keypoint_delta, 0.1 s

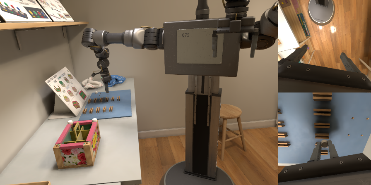R -285 488 1439, 0 100 1, -31 -1 95, 24. L 323 137 707, 0 100 0, 91 0 -41, 110. Base. Camera 576, -3 34 94, 100 8 0

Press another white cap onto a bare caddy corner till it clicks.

R502490439495500522509501476 L500500500501500500501500500 B500500500
